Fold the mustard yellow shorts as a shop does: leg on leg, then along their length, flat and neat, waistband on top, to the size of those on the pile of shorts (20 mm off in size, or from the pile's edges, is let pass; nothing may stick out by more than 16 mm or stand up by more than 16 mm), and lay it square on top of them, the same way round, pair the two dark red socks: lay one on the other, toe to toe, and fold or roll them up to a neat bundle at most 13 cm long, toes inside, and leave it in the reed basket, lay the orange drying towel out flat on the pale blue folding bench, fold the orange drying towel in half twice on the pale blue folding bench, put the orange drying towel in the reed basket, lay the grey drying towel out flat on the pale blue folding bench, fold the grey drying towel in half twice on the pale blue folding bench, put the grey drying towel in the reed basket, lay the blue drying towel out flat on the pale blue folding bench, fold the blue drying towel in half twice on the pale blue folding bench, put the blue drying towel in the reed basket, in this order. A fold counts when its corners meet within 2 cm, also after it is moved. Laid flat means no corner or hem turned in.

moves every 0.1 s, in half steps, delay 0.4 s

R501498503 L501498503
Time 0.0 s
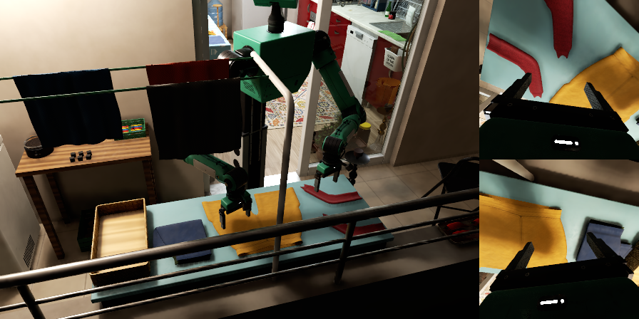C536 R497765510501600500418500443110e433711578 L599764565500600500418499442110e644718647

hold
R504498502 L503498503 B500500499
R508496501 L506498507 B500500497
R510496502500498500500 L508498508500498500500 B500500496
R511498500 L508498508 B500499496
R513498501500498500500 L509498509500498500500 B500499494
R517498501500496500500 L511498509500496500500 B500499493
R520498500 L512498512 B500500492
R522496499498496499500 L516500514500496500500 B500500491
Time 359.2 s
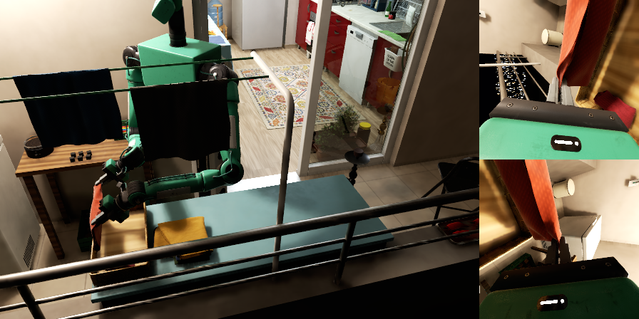C536 R345757557419556481446417487004e369752655 L359756500419556481554583513005e491726543

R516540498504502486500 L517540501503500488500
R506548501502500486500 L508546501504502486500
R501550503502500486500 L499550502502502486500
R498550504502500486500 L497550503503500484500
R501550503504500482500 L500550504504500482500
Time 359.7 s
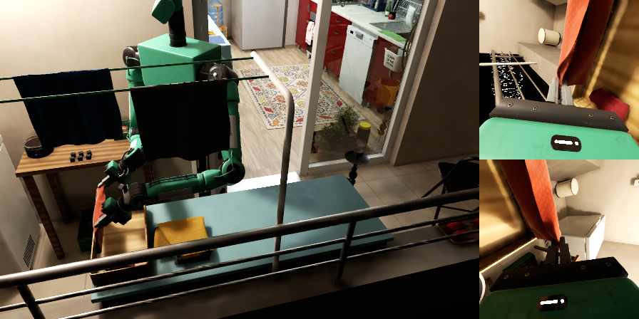C536 R349760556422559482442420486004e372752655 L362760499422559482558580514005e492726542

R509548504504500476500 L511546505506500476500
R518548508507500470500 L521546507506500472500
R526546510508498468500 L527544508507500470500
R529542509507498470500 L529542509508500468500
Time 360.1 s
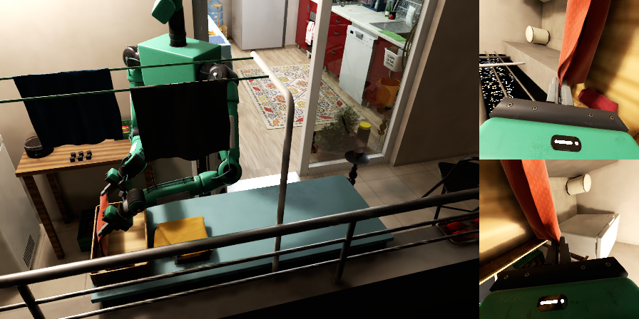C536 R349772556428568484434427485004e374753656 L363772499429568484566573516005e489726542

R531538509507500470500 L532540512508500468500
R532538512508500468500 L534536513506500468500
R535536511508500468500 L533534510506500468500
R533532510508500468500 L533532510508500468500
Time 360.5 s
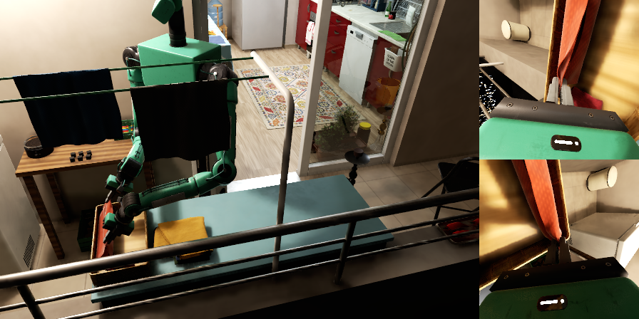C536 R353783557444582487420443481004e378753657 L366783500443581487579558519005e484725541

R529528509508500468500e503496488 L531528509508500468500
R528528510508500468500e487498490 L531526509508500468500
R529526509508500468500e480498491 L530526511508500468500
R528526510507500470500e489498491 L530524511507500470500
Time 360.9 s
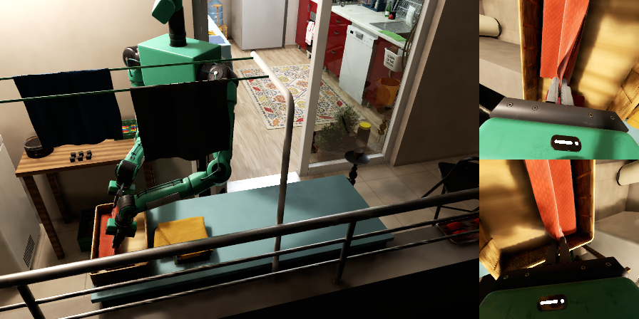C536 R360792559465593492409464479004e382753656 L374792501465593492591536521005e479723539

R522518510505500478500 L523516508505500478500
R515508506504500486500 L513506506502500486500
R507502503501500492500 L507500503501500492500
hold
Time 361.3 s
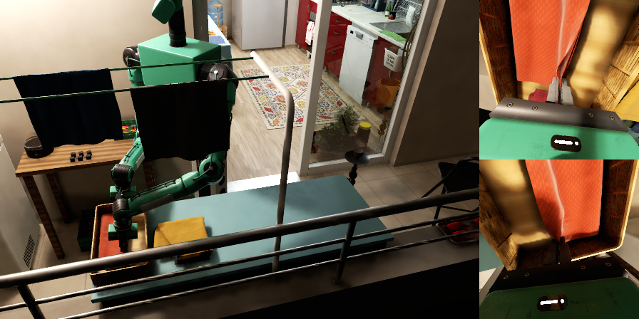C536 R367798560488599497403488477004e381752655 L381798503488599498597513522005e471721539

hold
hold
hold
R509498504500500500518 L509498504499500502517
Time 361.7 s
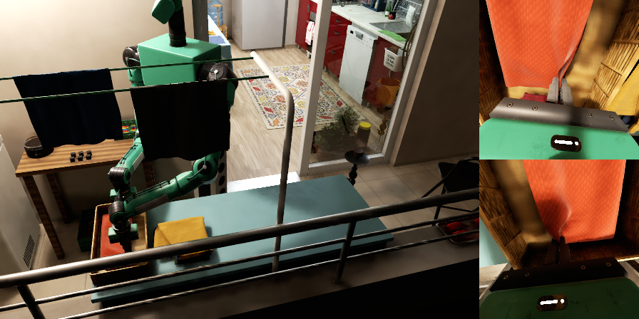C536 R371801561500600500403500477004e381752654 L384801504500600500597500522005e467720539

R517498505500500500540 L517498505499500502539
R521498507 L522498505498498499500
R519498506499500502500 L519496506
R511500505 L513498506500500500500
hold
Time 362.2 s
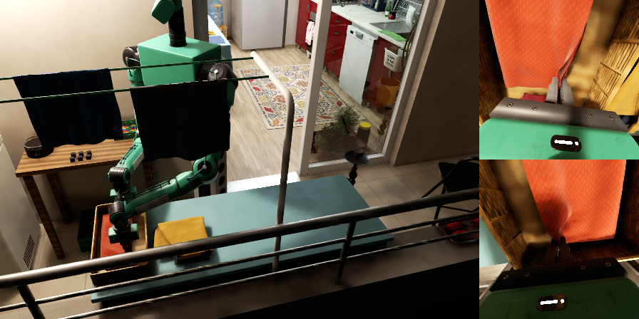C536 R371801561500600500403500477014e382752654 L385801504500600500597500522017e468720539

hold
R499498502
R501496503 L499494502500500500495
R501488503 L501486503
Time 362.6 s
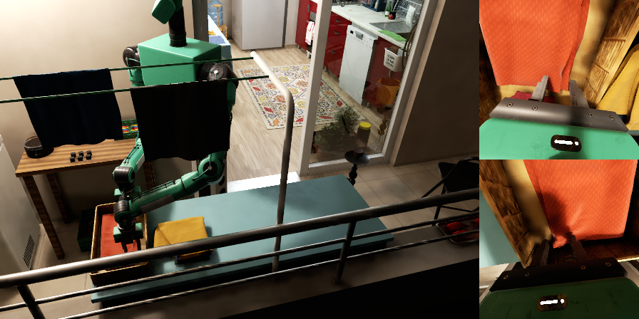C536 R375801562499600500403499477044e384752655 L389801505500600500597501523044e472721538

R501480503e484498493 L501478503500500500486
R499468502501500498500 L500476500
R500458500501498498497 L498478495501500498486
R504456495 L498486484
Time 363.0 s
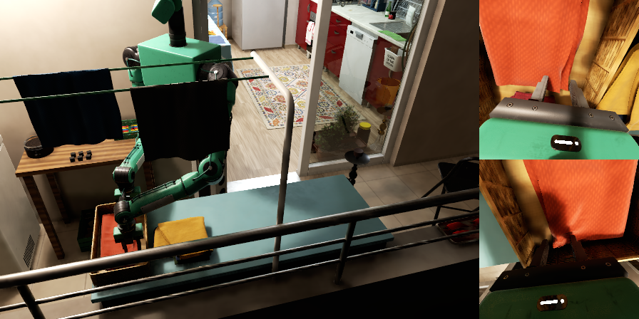C536 R375801562499600500403499477044e384752655 L388801505500600500597500523043e472721538

R510458491e490496478 L500494476500502500485
R514460489e487494475 L501502472
R515460485500500500496e482492472 L501506474
R522466486e477490472 L500516485
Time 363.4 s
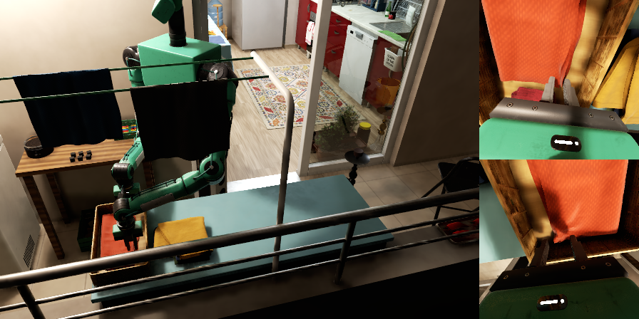C536 R375795562500600500403500477042e382752655 L389797504500600500597500523015e473719537

R521472487e475490473 L497524497
R516480494e485494480 L498522504
R509490500 L501516503
R506496501
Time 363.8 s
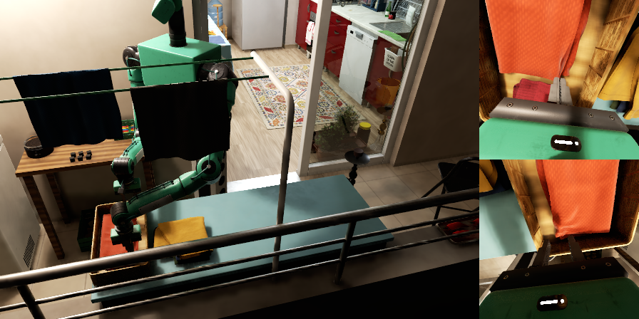C536 R378786559500600500403500477037e380751650 L389797498500600501597500522001e470718536

L501500503
hold
hold
L499494506498498499500
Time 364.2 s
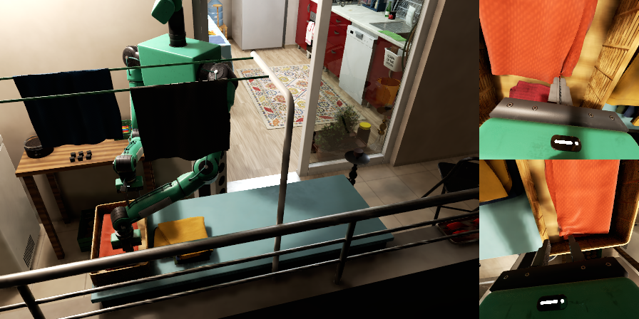C536 R382782556500600500403500477037e377750647 L388802497500600501597500522001e468719538

L500492509
L501490513
L500492520
L501496522
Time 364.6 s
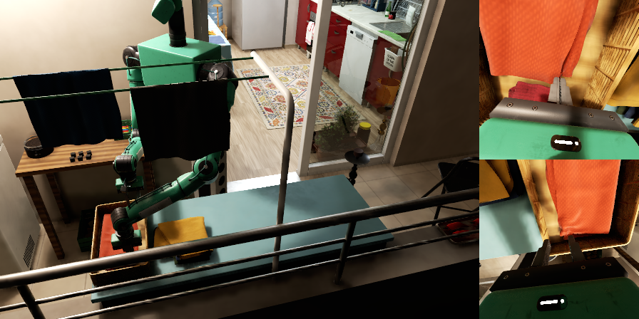C536 R382781556500600500403500477037e377750647 L388802497500600500597500523001e468719538

L501498522
L501500518
L501500512
L499498506
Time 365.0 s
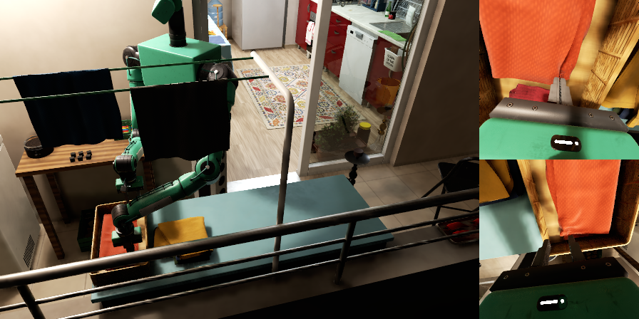C536 R382781556500600500403500477037e377750647 L388801500500600500597500523001e470720538

hold
hold
L501498503
hold
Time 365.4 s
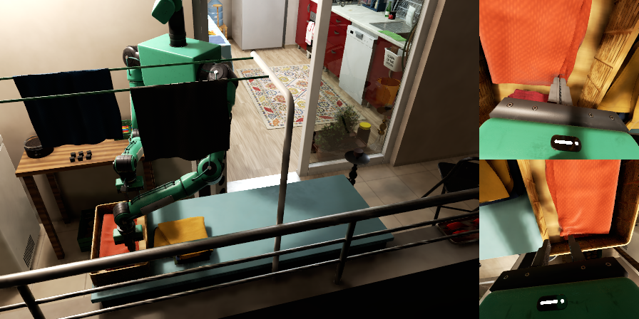C536 R382781556500600500403500477037e377750647 L389801503500600500597500523001e472721538

hold
hold
L501496503
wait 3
R495504502500500500492 L499498502499500502510
R488510501500502500479 L499498502498500504520
R481514503 L501498503497500507500
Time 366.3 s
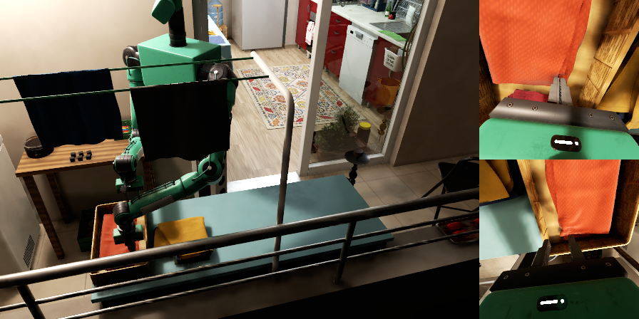C536 R382781556500600500403500477037e377750647 L389801503500600500597500523001e472721538

R479518504500500500493 L501498503498500510507
R477520503 L501496503498500510500
R478520501 L499494502498502510500
R477520503 L499490502498502510500
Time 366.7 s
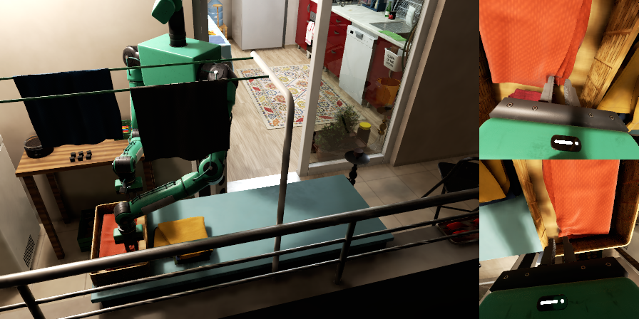C536 R380783556500600500403500478016e376750647 L389801503498600499597502523021e473721538

R477520503499500502492 L497486503497500512500
R479522504 L496486505497500512500
R483524503 L497492503498500510500
R488526503 L494500504497500507500
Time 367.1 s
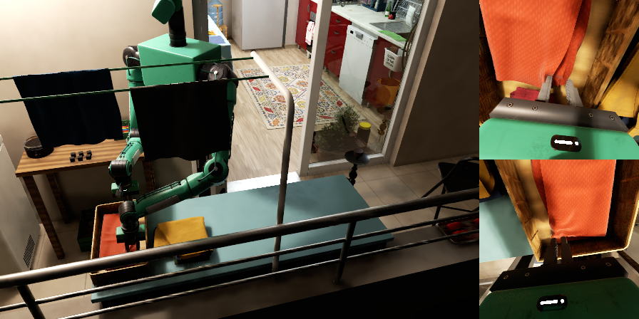C536 R375788556500600500403500477008e374750648 L389801503490600498597510522028e477722539

R491528505 L494508504498500505500
R494530504 L496512505
R497528503 L497510503499500502500
R499520502 L499508502499500502500
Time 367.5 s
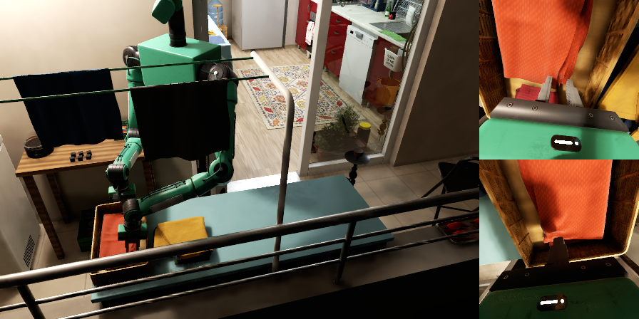C536 R371793557500600500403500477000e371750649 L388799503482598496596518522028e482722539

R501512503 L501504503
hold
hold
hold
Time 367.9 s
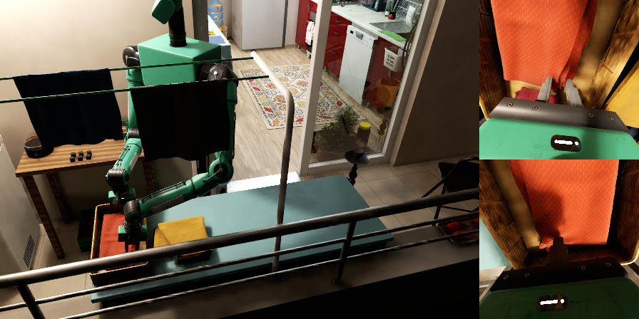C536 R370800557500600500403500477000e371751650 L387802503480598495595521522028e482724540

R499488502 L499486502503500497500
R503474499 L499474502509500495497
R508464492496500498500 L498466499512500492500
R515464485493500497500 L498468499514500489500
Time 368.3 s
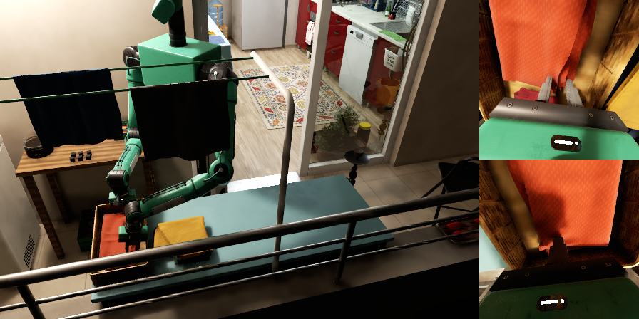C536 R370801557499600500403500477000e371751650 L387802503480598495595521522028e482724540

R521468477490500498500 L497472497513500490500
R525476468488500497500 L497480497510500493497
R528482462488500497500 L495484496509500495500
R528486462490500498500 L495488496506500496500
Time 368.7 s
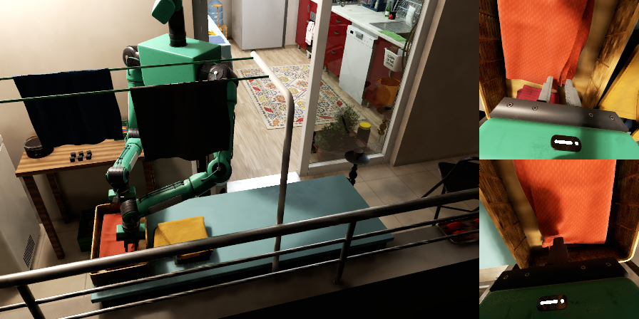C536 R372796555500600498403500477000e371751650 L387797503484599502596515523025e480722539

R528488462492500499500e498488471 L496490494506500496500
R527490459490500498500e485486469 L495490496506502496496
R522492460490500498500e489486471 L495494496506502496500
R522496460491500496500e489486471 L497496497506500496494
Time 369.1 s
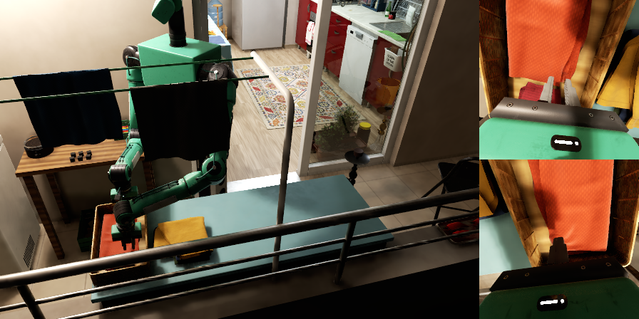C536 R377791548502600490403500477000e374750646 L386793502489599509597508524022e475719537

R523500458488500497500e483484470 L499496497505500498500
R521504457488500497500e480484471 L496496498503500497496
R521508459490500498500e491484470 L498498499503500497500
R518512460490500498500e504486471 L498500499505500498493
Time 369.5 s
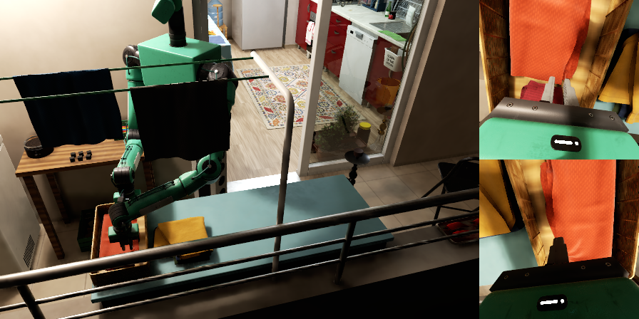C536 R383790538504599484403500477000e373747641 L385792500492599514597504523012e471717536

R518514460488500497500e498484471 L499500497
R515516461491500496500e487482470 L498498499503502499500
R510514474493500497500e491484476 L499498502503502499500
R505508485e500490485 L499498502
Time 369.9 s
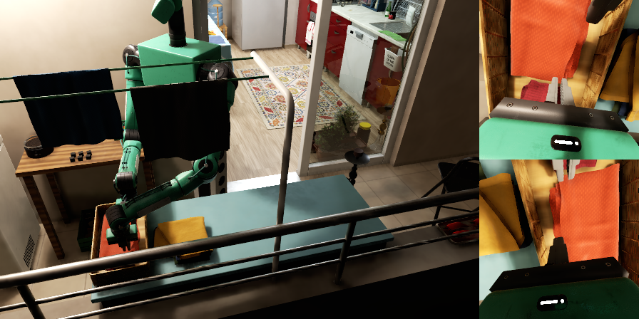C536 R387791528505597476403500477000e370744635 L385792499494598518597502523000e467716536

R502502495
R500498500498500499500
R499496502
hold
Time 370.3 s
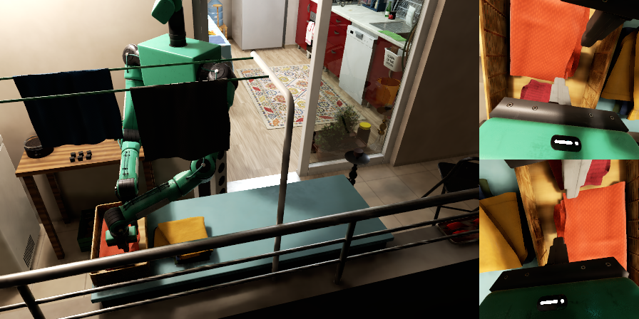C536 R390795520507595471403500477000e369740629 L385793498495598520597500523000e464715536

hold
R501502503 L501504503504500502500
R505506504 L505512504510500502500
R506512505499500502500 L505520504514500502500
R506516505 L505524504516500503500
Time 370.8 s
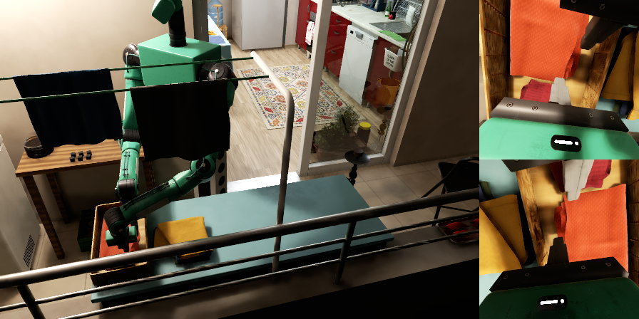C536 R391795520507595470403500477000e369740629 L385792498495598520597500523000e465715536

R505520504 L502526505514500504500
R501520503 L502524505508500501500
R501516503 L500518504504500500500
R500510504e490494493 L498510504502500501500
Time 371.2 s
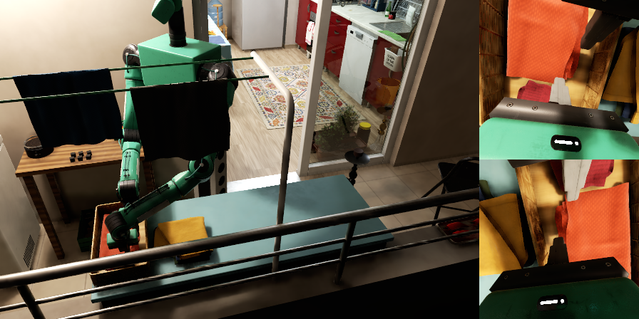C536 R391797520507595470403500478000e370741629 L385795498494596527597500523000e462716537

Re488494492 L501502503
L501498503500500500500
R499498502
L500496504
